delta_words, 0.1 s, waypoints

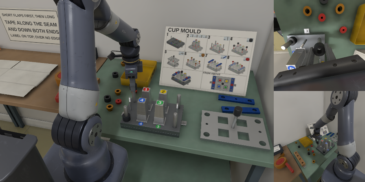R -46 556 769, 0 100 -1, 1 1 100, 33. Base. Camera 681, -3 61 80, 100 5 0

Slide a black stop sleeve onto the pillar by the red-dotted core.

R down 8 tipaway 0 close 33 B500500500
